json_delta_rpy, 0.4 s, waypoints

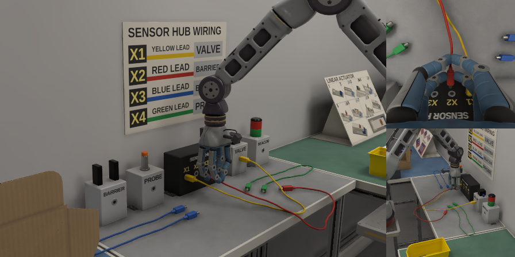R 781 243 66, -4 0 -100, 0 100 0, 0, tips 19 -3 147, 18 6 148, -18 12 146, -18 -13 146. Camera -12 1177 513, 67 -70 -24, -72 -69 1

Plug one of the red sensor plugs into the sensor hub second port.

{"arm": {"position": {"x": 5.4, "y": 0.6, "z": 0.4}, "rotation": {"roll": 0.3, "pitch": 0.6, "yaw": 1.1}, "thumb": {"thumb_x": -0.1, "thumb_y": 25.4, "thumb_z": -16.3}, "index": {"index_x": 0.0, "index_y": -37.5, "index_z": -25.7}, "middle": {"middle_x": 0.0, "middle_y": -34.9, "middle_z": -21.6}, "ring": {"ring_x": 0.0, "ring_y": 34.6, "ring_z": -20.4}}}
